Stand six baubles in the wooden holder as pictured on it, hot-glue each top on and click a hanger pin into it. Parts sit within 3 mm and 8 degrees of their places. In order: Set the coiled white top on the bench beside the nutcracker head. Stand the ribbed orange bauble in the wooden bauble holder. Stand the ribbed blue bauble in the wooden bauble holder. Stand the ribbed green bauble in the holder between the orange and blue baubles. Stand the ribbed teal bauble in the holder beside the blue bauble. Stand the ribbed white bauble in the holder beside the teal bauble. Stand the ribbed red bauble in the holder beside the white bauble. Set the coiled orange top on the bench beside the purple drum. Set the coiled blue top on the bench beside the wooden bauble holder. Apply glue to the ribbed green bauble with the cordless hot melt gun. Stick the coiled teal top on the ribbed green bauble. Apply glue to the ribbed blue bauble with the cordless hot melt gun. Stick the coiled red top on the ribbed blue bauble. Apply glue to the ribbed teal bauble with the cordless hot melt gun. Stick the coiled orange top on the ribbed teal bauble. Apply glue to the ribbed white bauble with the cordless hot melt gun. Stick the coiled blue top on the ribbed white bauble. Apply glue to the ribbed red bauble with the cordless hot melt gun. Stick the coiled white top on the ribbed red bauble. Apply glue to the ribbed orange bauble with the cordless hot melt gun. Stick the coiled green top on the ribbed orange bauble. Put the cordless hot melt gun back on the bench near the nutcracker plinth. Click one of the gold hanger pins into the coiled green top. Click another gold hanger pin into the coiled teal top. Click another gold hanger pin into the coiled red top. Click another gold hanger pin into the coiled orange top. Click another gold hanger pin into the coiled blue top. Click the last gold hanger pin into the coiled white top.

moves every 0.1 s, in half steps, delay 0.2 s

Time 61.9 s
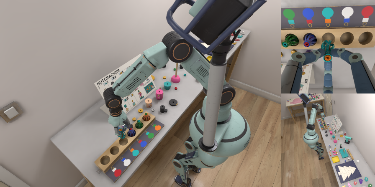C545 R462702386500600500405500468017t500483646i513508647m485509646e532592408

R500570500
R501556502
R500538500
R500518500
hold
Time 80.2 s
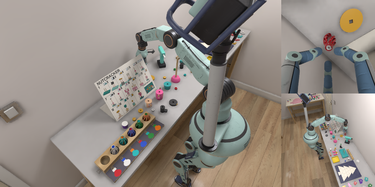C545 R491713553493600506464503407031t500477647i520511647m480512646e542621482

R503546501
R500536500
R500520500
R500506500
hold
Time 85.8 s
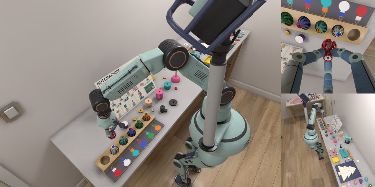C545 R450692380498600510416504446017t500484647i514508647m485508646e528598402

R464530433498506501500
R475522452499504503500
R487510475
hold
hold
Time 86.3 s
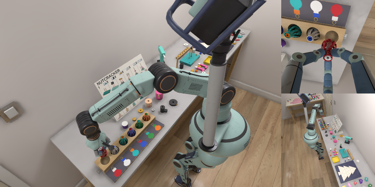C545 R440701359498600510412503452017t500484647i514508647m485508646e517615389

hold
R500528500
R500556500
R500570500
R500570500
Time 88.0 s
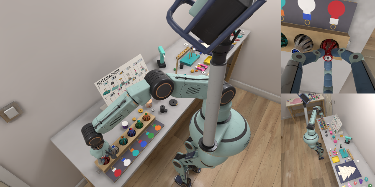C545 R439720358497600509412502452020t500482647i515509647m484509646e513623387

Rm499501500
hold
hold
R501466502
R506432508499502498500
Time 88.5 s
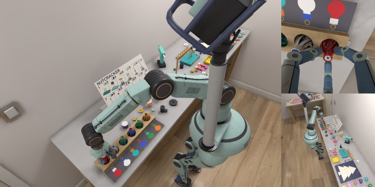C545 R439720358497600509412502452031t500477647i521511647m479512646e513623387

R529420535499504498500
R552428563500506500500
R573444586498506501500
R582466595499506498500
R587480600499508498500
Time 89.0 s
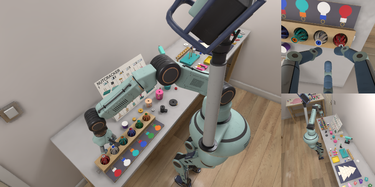C545 R447704368497600509411502455031t500477647i521511647m479512646e520609393

R588486601499508498500
R588490601499506498500
R588492601499506498500
R588490601501508497500
R588490601501508497500
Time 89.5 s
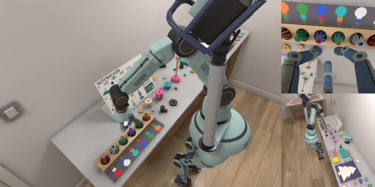C545 R470699395498600507408501460031t500477647i521511647m479512646e538588410

R588490601500506500500
R585492600500506500500
R585492600499508498500
R585490600501508497500
R588490601501506497500
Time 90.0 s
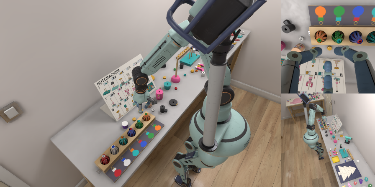C545 R493697423498600506406500466031t500477647i521511647m479512646e558577422

R588490603499506498500
R585490600500508500500
R586492602502508499500
R586492602501506497500
R586490602501506497500
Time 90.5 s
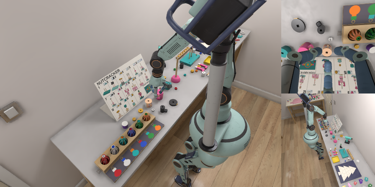C545 R517694451498600505404499473031t500477647i521511647m479512646e576572425

R587490604501508497500
R586490602501508497500
R587490604501506497500
R587490604501506497500
R585492605501508497500
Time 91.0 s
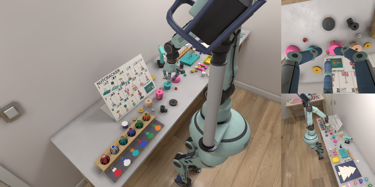C545 R538692475499600504402500478031t500477647i521511647m479512646e582571424

R585492605502508499500
R587492604500506500500
R589490605499506498500
R588490608501508497500
R588492608501508497500
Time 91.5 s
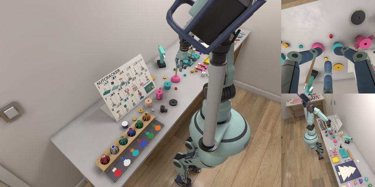C545 R564689505499600503401499485031t500477647i521511647m479512646e580573434

R589492605499506498500
R588494606499506498500
R587502604501508497500
R586514602502508499500
R582536600500506500500
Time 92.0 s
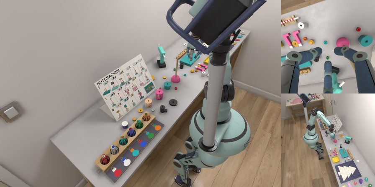C545 R587687533500600501400500491031t500477647i521511647m479512646e583579455

R575562590500506500500
R554594567501508497500
R531614538501506497500
R514620518502506499500
R504614507502506499500
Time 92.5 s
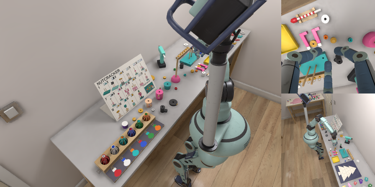C545 R606703555500600500400500498031t500477647i521511647m479512646e592594479

R499592503500504500500
R498562501500504500500
R500532500
hold
hold
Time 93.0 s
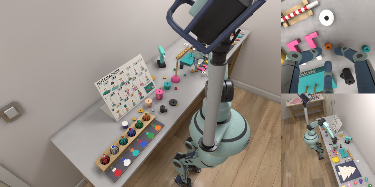C545 R607726556500600500400500502031t500477647i521511647m479512646e594607490

hold
R500526500
R500548500
R500550500
R499536503
R500520500
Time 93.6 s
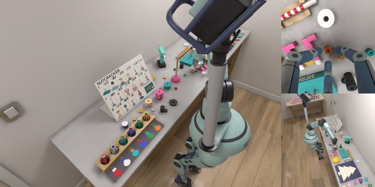C545 R607732556500600500400500503031t500477647i521511647m479512646e594611493

R500506500
hold
hold
Rt500505500i495497500m504498500
hold
Rt500505500i495497500
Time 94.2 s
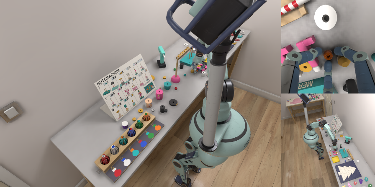C545 R607737556500600500400500503031t500477647i521511647m479512646e594614495

Rt500505500i494497499m504498500
Rt500505500i494497499m504498500
Rt500505500m504498500
Rt500502498i497498498m503498498
Rt500502498
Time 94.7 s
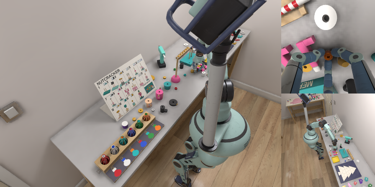C545 R607737556500600500400500503019t500483647i515508647m484509647e594614495

hold
Rm502499499
hold
hold
R497468499
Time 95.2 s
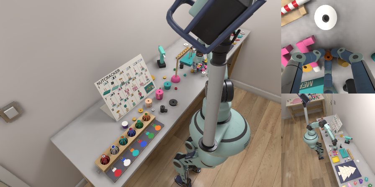C545 R607737556500600500400500503017t500484646i514508646m484509646e594614495

R491434491
R471420465
R449426434
R431444414
R423464402
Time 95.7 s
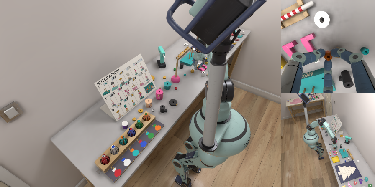C545 R604726553500600501400500503017t500484646i514508646m484509646e592605489

R419480398
R417490399
R416496397
R418498396
R416498397
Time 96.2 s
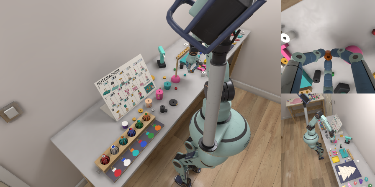C545 R586717530501600501400501503017t500484646i514508646m484509646e581588470

R415498400
R412498399
R411496400
R411496404
R408498408
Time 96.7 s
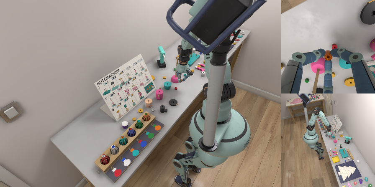C545 R561716499501600501400501503017t500484646i514508646m484509646e573580453

R404498408
R400498410
R399498412
R397498413
R395498417
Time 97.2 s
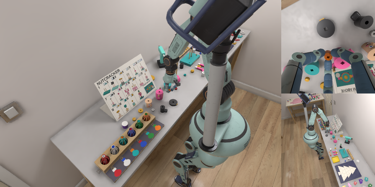C545 R536715474501600501400501503017t500484646i514508646m484509646e566577440

R391498419
R390498421
R388498420
R387498423
R386498426
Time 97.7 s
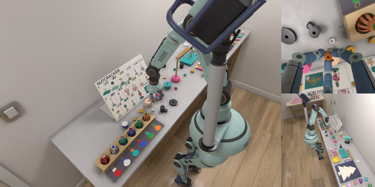C545 R508714451501600501400501503017t500484646i514508646m484509646e555580434

R384498427
R384498427
R386500426
R386504426
R387510428
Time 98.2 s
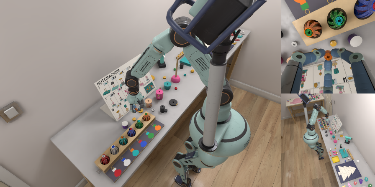C545 R478713431501600500400501503017t500484646i514508646m484509646e539588427

R389520428
R404538439
R420552449
R450556467
R477550485i498499500m503499499
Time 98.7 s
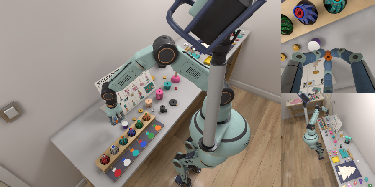C545 R450718411501600500400501503017t500484646i514508646m484509646e520604418

R494532496
R497512499
hold
hold
R500524500
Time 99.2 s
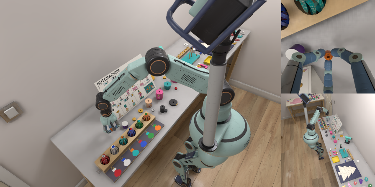C545 R443727406500600500400500503017t500484646i514508647m485509646e513614415

R502546499
R500548500
R500536500
R500518500
hold
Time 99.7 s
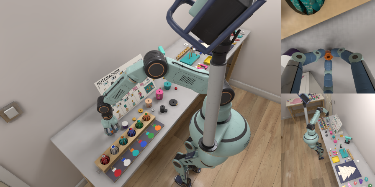C545 R443735406500600500400500503017t500484646i514508647m485509646e511618415

hold
Rt500501500m502499499
Ri499500500m501500500
Rt500499500i501501500m499501500
Rt500497500i503502500m497502500
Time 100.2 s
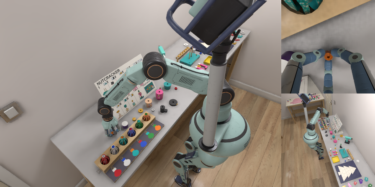C545 R443737406500600500400500503017t500484646i514508647m485509646e510619415

Rt500495500i505503500m495503500
Rt500494500i506504500m495503500
Rm498501500
Ri502501499m499500500
hold
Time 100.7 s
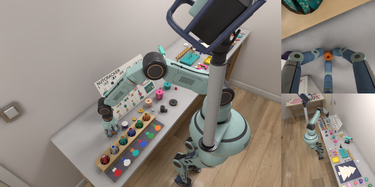C545 R443737406500600500400500503027t500479647i518511647m480512646e510619415

hold
hold
R500470500
R502440504
R514418518
R530412536
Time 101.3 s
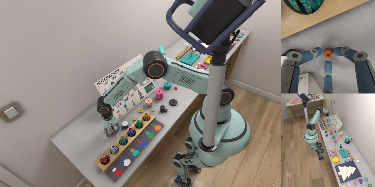C545 R443733406500600500400500503031t500477647i520512646m480512646e511618415

R548422559
R562444578
R570466590
R571484592
R574494592
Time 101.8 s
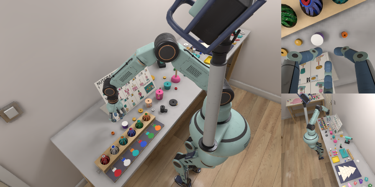C545 R452715419499600500400499502031t500477647i520512646m480512646e523601422

R574500592
R571502592
R570502590
R561502575
R544504556
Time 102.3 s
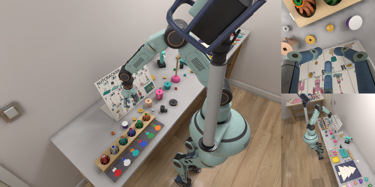C545 R474713446499600499400499502031t500477647i520512646m480512646e536591433

R524502530
R508500512
hold
hold
hold
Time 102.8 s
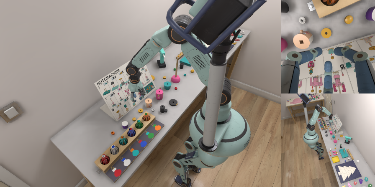C545 R482713457500600500400500502031t500477647i520512646m480512646e541589438

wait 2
B499497500
B499492500
R503500501 B498487499
B497483499
B496479499
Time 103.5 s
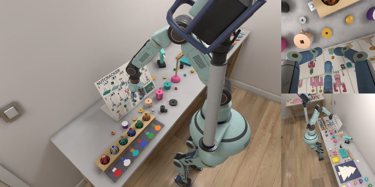C545 R482713457500600500400500503031t500477647i520512646m480512646e542589439

B496475499
B496472499
R501500502 B495470499
B494467499
B494465499
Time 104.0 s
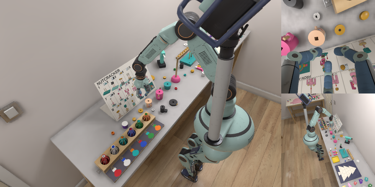C545 R492713466500600500400500503031t500477647i520512646m480512646e551589447

B494463499
B494463499
B494462498
B494462498
B493462499
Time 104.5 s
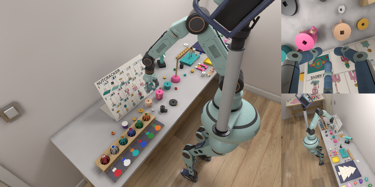C545 R507713479500600500400500503031t500477647i520512646m480512646e566589460

B494463499
B494465499
B494467498
B495470499
B496473499
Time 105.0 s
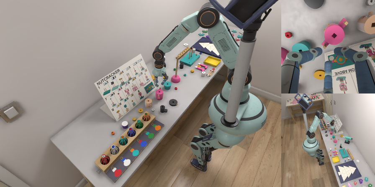C545 R521713492500600500400500504031t500477647i520512646m480512646e581589473

B496475499
B496479499
B497483499
B498486500
B499491500
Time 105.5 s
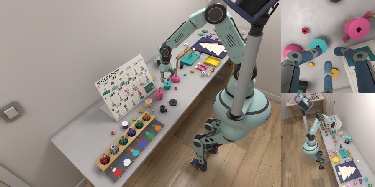C545 R533713503500600500400500504031t500477647i520512646m480512646e592589483

B499495500
hold
hold
hold
hold
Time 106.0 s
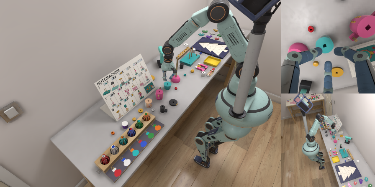C545 R537713506500600500400500504031t500477647i520512646m480512646e596589486

hold
hold
R500468500
R501432502
R500402509
